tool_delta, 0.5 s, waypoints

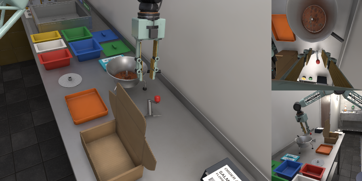R 79 578 780, 3 95 -30, 93 8 35, 48. Camera 753, 4 66 75, 100 -5 0

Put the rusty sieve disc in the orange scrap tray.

R615459469499533546500
